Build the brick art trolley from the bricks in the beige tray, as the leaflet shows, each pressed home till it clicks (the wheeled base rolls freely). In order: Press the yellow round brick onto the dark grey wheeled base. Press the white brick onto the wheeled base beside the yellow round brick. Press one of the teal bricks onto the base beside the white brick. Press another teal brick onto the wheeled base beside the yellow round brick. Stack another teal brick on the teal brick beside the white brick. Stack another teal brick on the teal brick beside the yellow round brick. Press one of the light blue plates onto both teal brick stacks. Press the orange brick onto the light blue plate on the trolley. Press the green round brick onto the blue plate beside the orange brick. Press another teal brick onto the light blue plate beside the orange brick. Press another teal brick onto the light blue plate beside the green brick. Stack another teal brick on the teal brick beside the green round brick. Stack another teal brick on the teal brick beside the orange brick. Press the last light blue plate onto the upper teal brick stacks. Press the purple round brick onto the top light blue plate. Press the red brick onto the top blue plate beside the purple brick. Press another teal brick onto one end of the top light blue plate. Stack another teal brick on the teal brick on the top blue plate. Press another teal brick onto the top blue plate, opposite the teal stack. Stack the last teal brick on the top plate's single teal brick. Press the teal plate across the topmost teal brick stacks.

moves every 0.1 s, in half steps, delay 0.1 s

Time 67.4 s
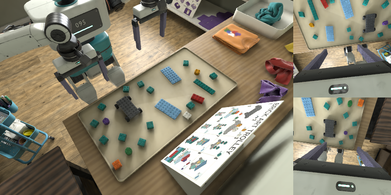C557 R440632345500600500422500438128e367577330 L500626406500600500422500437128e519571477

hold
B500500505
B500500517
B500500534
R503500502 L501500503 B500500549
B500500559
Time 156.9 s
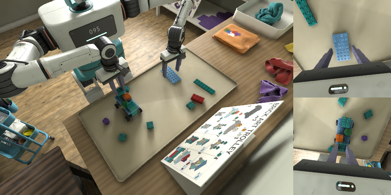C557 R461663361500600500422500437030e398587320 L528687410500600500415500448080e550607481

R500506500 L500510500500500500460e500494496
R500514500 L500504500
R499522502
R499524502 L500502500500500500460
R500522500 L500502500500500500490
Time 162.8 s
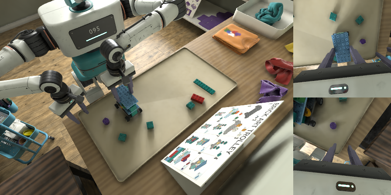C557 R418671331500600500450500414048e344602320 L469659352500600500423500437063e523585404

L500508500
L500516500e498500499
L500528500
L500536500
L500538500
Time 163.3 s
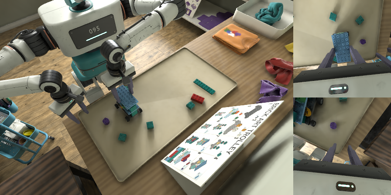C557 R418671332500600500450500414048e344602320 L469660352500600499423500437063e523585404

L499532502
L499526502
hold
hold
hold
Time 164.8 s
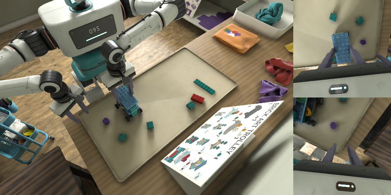C557 R418671332500600500450500414048e344602320 L469661352501600498423500436063e523585404

L499516502503500502517
L498504503
L499502502
L499502502
hold
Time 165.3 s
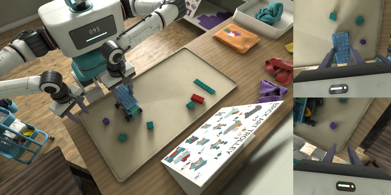C557 R418671331500600500450500414048e344602320 L469661352500600499423500436064e523585404

hold
hold
hold
L500490500
L500478500500500500460
L500472500500500500460
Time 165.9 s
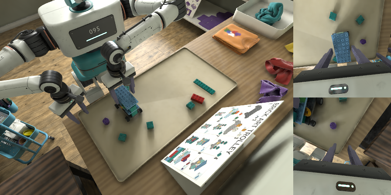C557 R418671331500600500450500414048e344602320 L469660352500600500423500436080e523585404

L501474498500500500460
L501490498500500500460
L499506497500502500460
L500510500500502500467
L500504500
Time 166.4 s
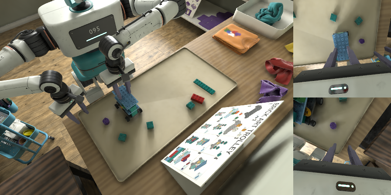C557 R418671331500600500450500414048e344602320 L469656352500600500423500437038e523584404

hold
hold
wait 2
L500508500
L500514500
L500516500
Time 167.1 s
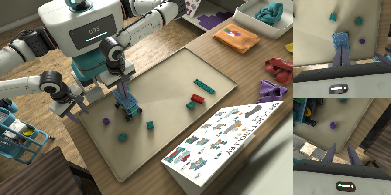C557 R418671331500600500450500414048e344602320 L469658352500600500422500437003e523584404

L500514500
L500520500e498500499
L500526500e498504496
L499534502
L499538502
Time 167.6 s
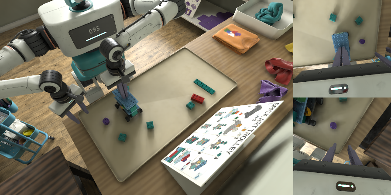C557 R418671332500600500450500414048e344602320 L469658352500600499422500437003e522584404

L500540500
L500540500
hold
hold
L499532502
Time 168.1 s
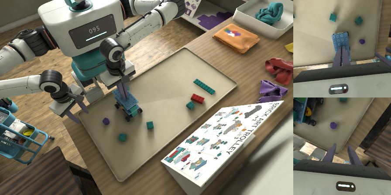C557 R418671332500600500450500414048e344602320 L469658352500600500422500437003e522584404

L499524502
L499516502
L500508500
L500500500
L500492500
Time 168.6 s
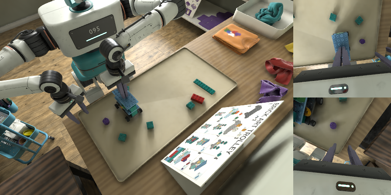C557 R418671331500600500450500414048e344602320 L469658352500600500422500437003e522584404

hold
L500496500
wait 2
L500500500500500500540
L500500500500500500540
L500500500500500500540
L500500500500500500540
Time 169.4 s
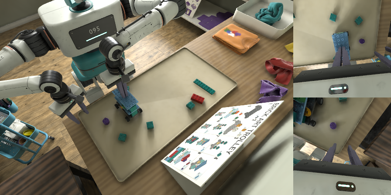C557 R418671331500600500450500414048e344602320 L469657352500600500422500437003e523583404

L500500500500500500540
L500502500500500500538
hold
hold
L500500500
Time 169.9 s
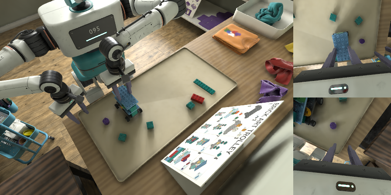C557 R418671331500600500450500414048e344602320 L469657352500600500422500437058e523584404

hold
L500504500
L500512500
L500516500
L500514500
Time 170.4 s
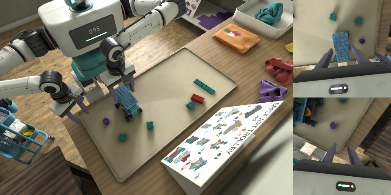C557 R418671331500600500450500414048e344602320 L469658352500600500422500437080e523584404

L500510500
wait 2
L500500500500500500460
L500500500500500500460
L500500500500500500460
hold
